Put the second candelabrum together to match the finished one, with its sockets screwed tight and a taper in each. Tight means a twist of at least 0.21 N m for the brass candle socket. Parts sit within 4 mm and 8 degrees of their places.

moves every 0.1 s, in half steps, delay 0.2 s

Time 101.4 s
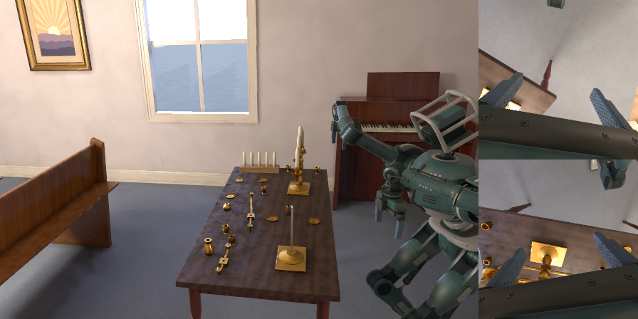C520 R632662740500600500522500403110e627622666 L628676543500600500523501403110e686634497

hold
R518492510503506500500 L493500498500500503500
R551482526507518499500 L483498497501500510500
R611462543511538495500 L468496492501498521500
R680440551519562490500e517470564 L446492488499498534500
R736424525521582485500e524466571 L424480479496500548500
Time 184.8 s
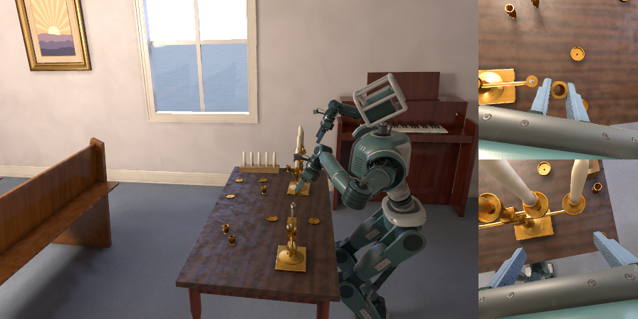C520 R610663778458591507518501598110e700639794 L560673628454586521542500591024e605644547

L487460401
L483466399
L480470396
L480474396
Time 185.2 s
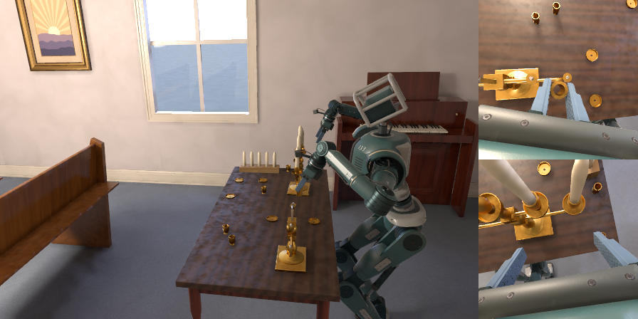C520 R610663778458591507518501598110e700639794 L557664606455586521542500591024e622645538

L480478402
L482480409
L487484432
L491490459
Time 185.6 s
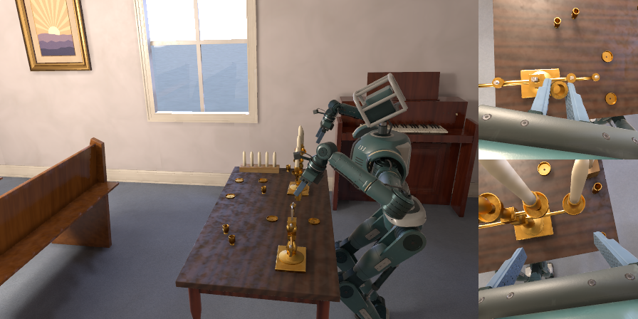C520 R610663778458591507518501598110e700639794 L553658584455586521542500591024e632647535

L496494482
hold
hold
hold
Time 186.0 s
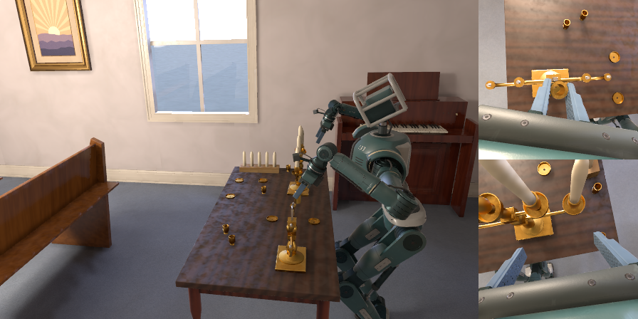C520 R610663778458591507518500598110e700639794 L552657579454587521542500591024e633647535

L490504504
L480510505
L476520507
L480524505
L489524503
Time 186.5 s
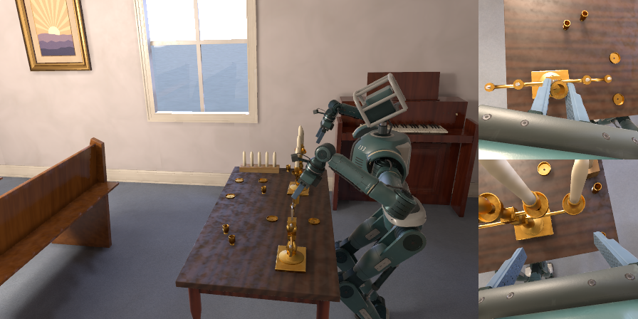C520 R610663778458591507518500598110e700639794 L549659579455587521542500591024e631647536

L496518501
L500508500
hold
L500500500
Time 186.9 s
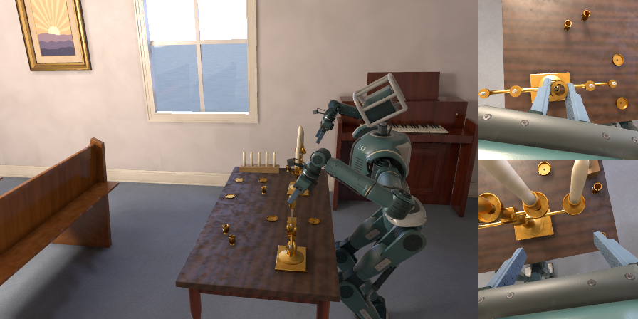C520 R610663778458591507518500598110e700639794 L547663580454587521542500591024e631647536

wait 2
L500500500
L501502499
L501504499
L500506500
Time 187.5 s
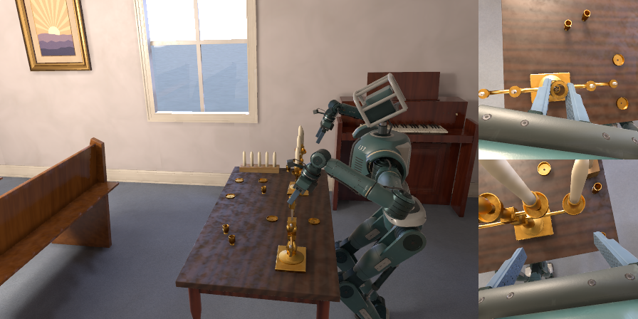C520 R610663778458591507518500598110e700639794 L547664580454587521542500591024e632647535

L500508500
L500508500
hold
hold
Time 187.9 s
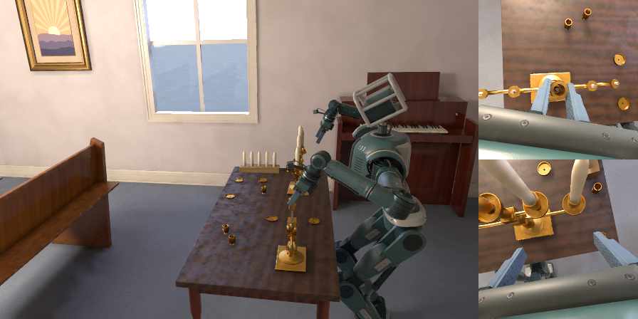C520 R610663778458591507518500598110e700639794 L547666580454587521542500591024e632647535

hold
L501514501
L503530500
L501540499
L500544500
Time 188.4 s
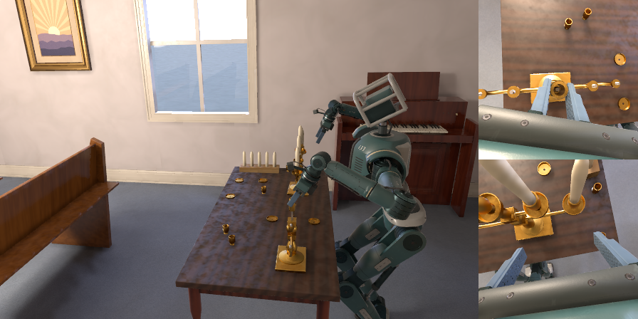C520 R610663778458591507518500598110e700639794 L547668580454587521542500591024e634647535

L500536500
L500522500
hold
L503504500
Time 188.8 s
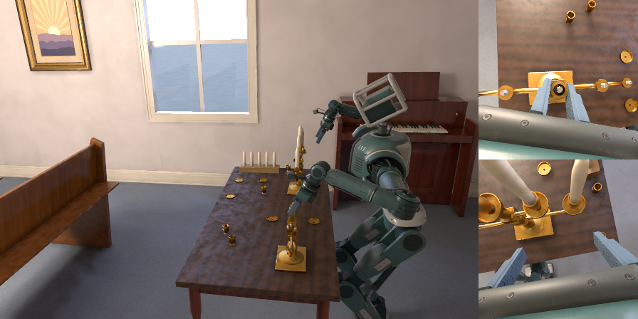C520 R610663778458591507518500598110e700639794 L547676580454587521542501591024e636647535

hold
hold
L500500500500500500500
hold
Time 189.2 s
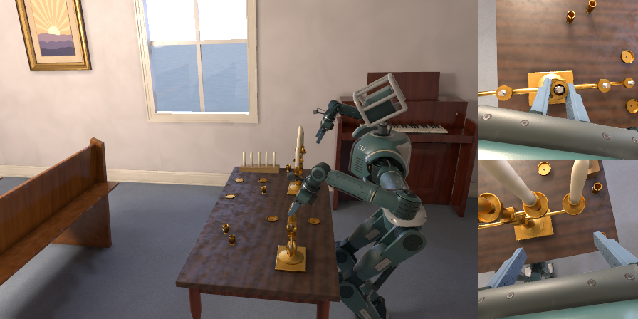C520 R610663778458591507518500598110e700639794 L547676580454586521542501591024e637647535

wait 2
L500502500500500500540
L500502500501500499540
L500504500500500497540
L500502500499500499536
hold
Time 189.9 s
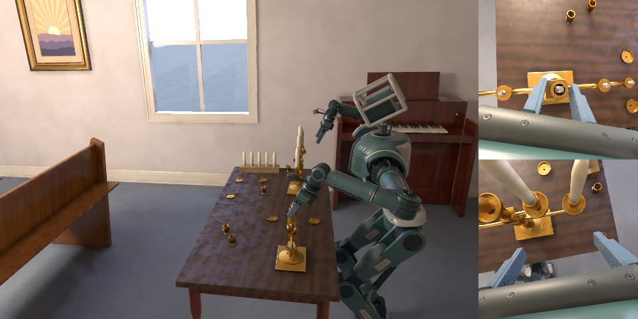C520 R610663778458591507518500598110e700639794 L547677580455587521542500591046e636647535

hold
hold
hold
hold
